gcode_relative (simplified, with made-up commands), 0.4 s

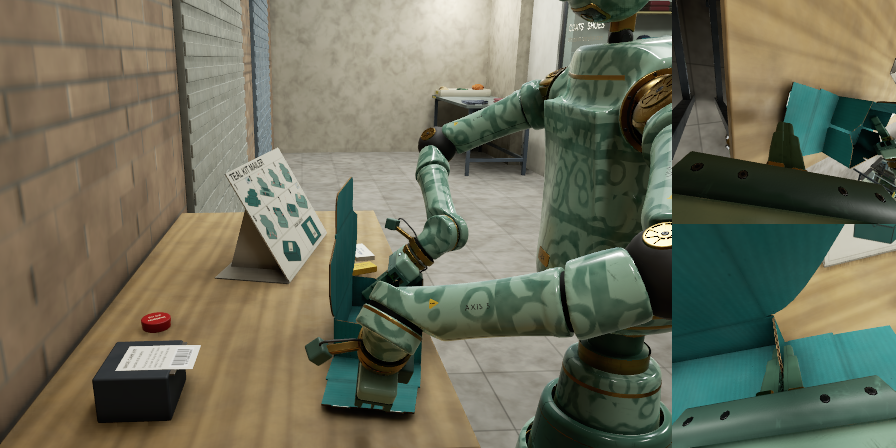R 473 -125 39, 75 -2 -66, -6 -100 -3, 2. L 476 303 60, 16 -54 -83, -7 -84 54, 0. Base. Camera 476 1043 525, 6 -96 -27, -100 -6 0

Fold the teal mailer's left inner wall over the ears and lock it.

T1 G91 G1 X0.1 Y-2.7 Z0.5 A4.3 B0.0 C-0.1 S0.0
T2 G91 G1 X1.9 Y-0.2 Z-27.0 A-4.2 B0.4 C-0.5 S0.0
